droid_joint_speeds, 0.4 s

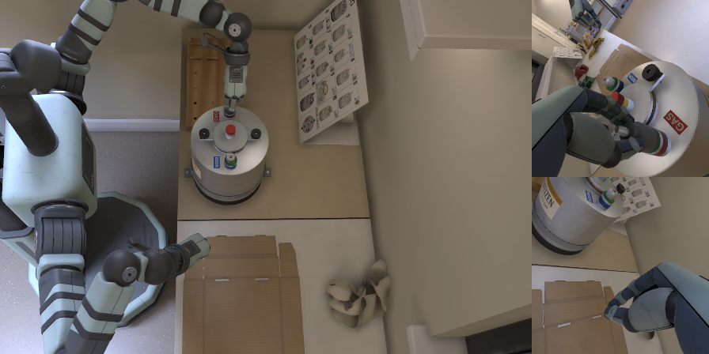R joints 159 78 68 133 78 -26 -60, 361 -264 1047, 0 0 -100, 83 56 0, 0, tips 13 37 104, 14 46 105, 5 37 57, -8 35 50. L joints 145 25 22 86 -17 -65 -76, 495 131 1052, 0 -4 -100, 12 99 -4, 17, tips 15 -23 104, 21 -52 105, 8 -53 104, -9 -36 47. Torso joints 653. Base. Camera 372 -599 2264, 14 38 -91, 99 -14 9

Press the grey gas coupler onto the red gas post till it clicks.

[0.00, 0.00, 0.00, 0.00, 0.00, 0.00, 0.00, 0.99, 0.000, 0.000, 0.000, 0.000, 0.000, 0.000, 0.000, 0.000, 0.000, 0.000, 0.000, 0.000, 0.03, -0.01, -0.01, 0.02, 0.01, 0.02, 0.02, 0.87, -0.007, 0.093, 0.045, 0.009, -0.044, 0.018, 0.010, -0.042, 0.021, 0.000, 0.000, 0.000, 0.000, 0.000, 0.000, 0.000]
